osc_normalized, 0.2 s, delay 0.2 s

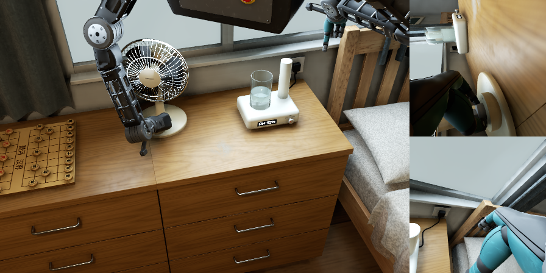R 417 -183 349, 0 0 -100, 100 0 0, 96, tips 15 -12 123, 21 106 124, 4 106 125, -13 107 122. L 69 356 49, 57 64 -52, -75 66 0, 14, tips 15 -26 124, 15 -66 125, 6 -45 63, -10 -43 56. Base. Camera -973 -404 1078, 67 35 -66, 45 -89 -3

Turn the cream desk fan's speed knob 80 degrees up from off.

[0.000, 0.000, 0.000, 0.000, 0.000, 0.000, -1.00, 0.000, 0.000, 0.000, 0.000, 0.000, 0.000, 0.000, 0.000, 0.000, 0.000, 0.000, 0.000, 0.002, 0.006, 0.000, 0.003, -0.002, -0.215, 0.99, 0.000, 0.000, 0.000, 0.000, 0.000, 0.000, 0.000, 0.000, 0.000, 0.000, 0.000, 0.000, 0.000, 0.000, 0.000]
